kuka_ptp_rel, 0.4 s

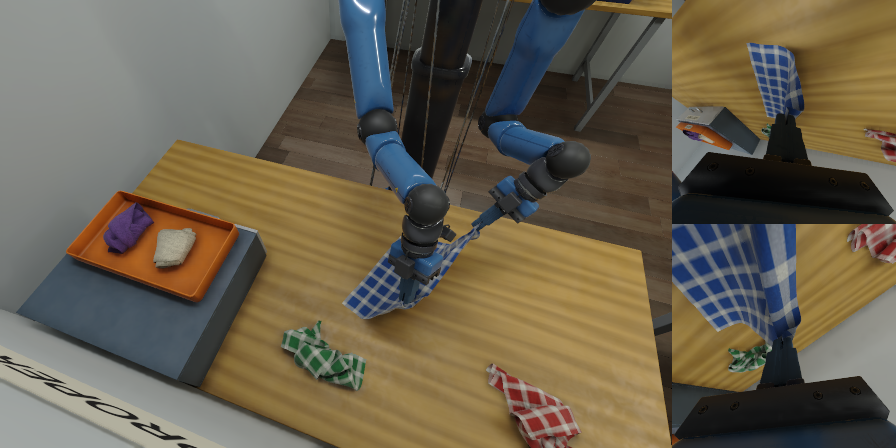R joints -33 32 80 -10 -88 57, 626 90 192, 44 8 -90, 37 89 26, 2. L joints 23 -11 134 37 -110 -34, 389 210 191, 34 -47 -81, 52 82 -26, 2. Torso joints 728. Base. Camera 909 60 885, -49 -22 -84, -35 94 -4

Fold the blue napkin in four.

R: PTP_REL {A1 -0.93, A2 1.69, A3 -6.97, A4 -0.47, A5 5.04, A6 1.81}
R: GRIP(2.9)
L: PTP_REL {A1 -1.25, A2 1.78, A3 -3.76, A4 -5.67, A5 -0.12, A6 -2.48}
L: GRIP(2.9)
